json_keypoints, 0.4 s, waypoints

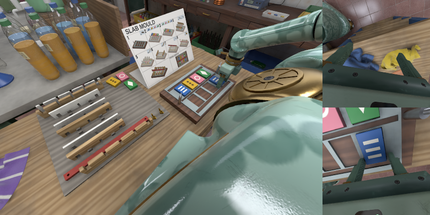R 219 -632 870, -3 0 -100, -7 -100 0, 59. L 204 578 1013, 1 0 -100, 58 82 1, 110. Base. Head -48 54. Camera 136 -54 1312, 39 -44 -81, -74 -67 0
{"right": {"points": [222.2, -631.5, 990.3, 221.8, -592.3, 870.2, 215.9, -671.0, 870.5]}, "left": {"points": [203.1, 578.2, 1132.5, 241.8, 631.2, 1012.9, 167.0, 524.9, 1012.1]}, "base": [0.0, 0.0, 0.000], "head": [-0.837, 0.943]}

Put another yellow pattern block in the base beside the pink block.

{"right": {"points": [238.4, -621.6, 1022.6, 235.7, -582.6, 902.5, 234.4, -661.5, 902.8]}, "left": {"points": [203.2, 578.1, 1132.5, 241.9, 631.2, 1012.8, 167.1, 524.9, 1012.1]}, "base": [-0.1, 0.0, 0.000]}
